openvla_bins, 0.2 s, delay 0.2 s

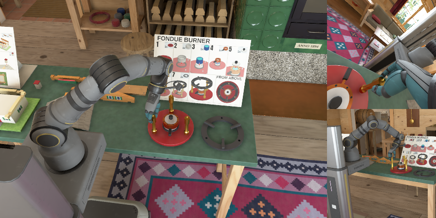R -41 38 1087, 3 67 74, -51 65 -57, 11, tips 14 23 104, 13 56 105, 5 37 54. Base. Camera 936, -3 -67 -74

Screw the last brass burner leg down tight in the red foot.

128 128 128 126 72 68 35 128 128 128 128 128 128 128 128 128 128 128 128
